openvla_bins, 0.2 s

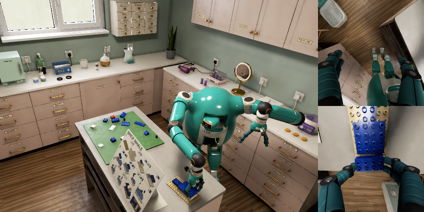R 192 477 1277, -3 86 52, 76 -31 57, 58, tips 0 -40 145, 12 35 146, -12 35 146. L 564 215 1360, -6 86 50, -100 -9 4, 126, tips 0 75 145, 12 -74 147, -12 -74 147. Base. Camera 1105, 5 -86 -50

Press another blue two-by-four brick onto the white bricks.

128 129 129 128 128 128 87 128 128 128 128 128 128 128 128 128 128 128 128 128 128 128 255 128 128 128 128 128 128 128 128 128 128 128 128
